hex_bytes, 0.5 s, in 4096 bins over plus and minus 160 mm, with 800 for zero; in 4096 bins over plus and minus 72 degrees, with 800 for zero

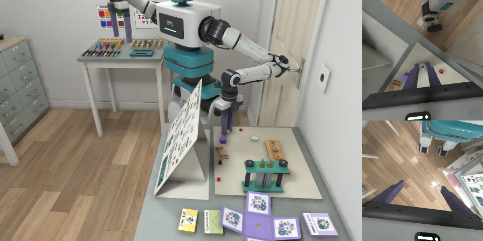R -298 373 1333, 0 100 0, 61 0 -80, 128. L 187 715 1005, 0 100 0, 77 0 64, 27. Base. Camera 1539, -2 55 84, 100 3 0

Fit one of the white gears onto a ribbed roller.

8008008008008008000004E969E4F5808800695D45800800800
